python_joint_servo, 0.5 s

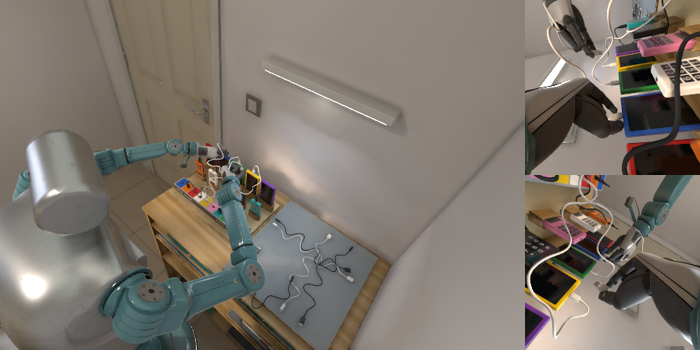R joints 61 19 -60 90 17 -33 -43, 654 13 1040, 96 1 -27, -1 100 0, 3, tips 21 34 124, 19 58 125, 6 45 63. L joints 60 35 -56 71 109 -14 -108, 715 176 989, 89 -5 -46, -11 94 -33, 8, tips 14 -30 123, 15 -64 125, 7 -44 74. Torso joints 318. Base. Camera 30 -517 1843, 58 39 -71, 63 -77 9
right.servo_j([1.061, 0.325, -1.055, 1.577, 0.305, -0.575, -0.754])
right.gripper.move(0.003)
right.move_thumb(0.021, 0.034, 0.124)
right.move_index(0.019, 0.058, 0.125)
right.move_middle(0.006, 0.045, 0.063)
left.servo_j([1.041, 0.619, -0.984, 1.247, 1.908, -0.242, -1.887])
left.gripper.move(0.008)
left.move_thumb(0.014, -0.030, 0.123)
left.move_index(0.015, -0.064, 0.125)
left.move_middle(0.007, -0.044, 0.074)
torso.move(0.318)
base.move(0.000, 0.000, 0.000)

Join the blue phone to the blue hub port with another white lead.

right.servo_j([1.059, 0.324, -1.055, 1.575, 0.304, -0.573, -0.754])
right.gripper.move(0.000)
right.move_thumb(0.020, 0.058, 0.115)
right.move_index(0.020, 0.036, 0.114)
left.servo_j([1.306, 0.681, -1.321, 1.291, 1.687, -0.286, -1.642])
left.gripper.move(0.011)
left.move_thumb(0.016, -0.028, 0.125)
left.move_index(0.016, -0.064, 0.125)
